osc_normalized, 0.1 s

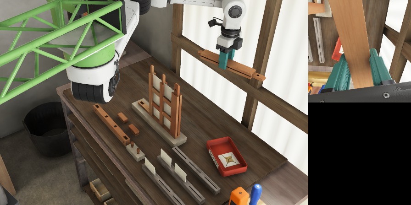R 840 -155 1224, 0 0 -100, 100 1 0, 35. Base. Camera -200 -687 1980, 58 50 -64, 65 -76 0

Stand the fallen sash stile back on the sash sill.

[0.000, 0.000, 0.000, 0.000, 0.000, 0.000, 0.99, -0.070, 0.060, 0.014]
